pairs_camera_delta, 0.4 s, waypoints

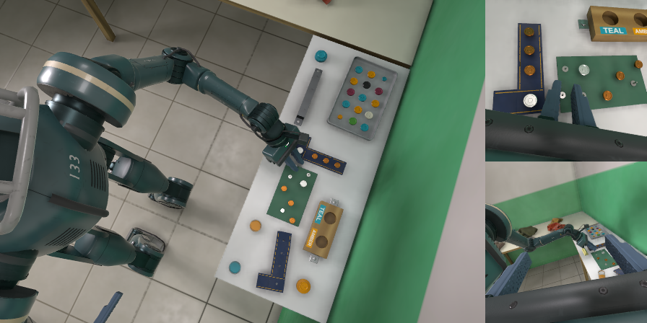R -174 276 628, 49 -82 27, 87 49 -8, 110. L 158 7 1032, 50 57 65, -62 76 -19, 16. Base. Camera 1847, 0 -23 -97

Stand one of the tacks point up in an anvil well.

R: position x=+0 y=+0 z=+0 | L: position x=+2 y=+4 z=+16 rotation rx=+0.1 ry=+0.1 rz=+0.0 | base forward=+0 left=-1 turn_left=+0.0
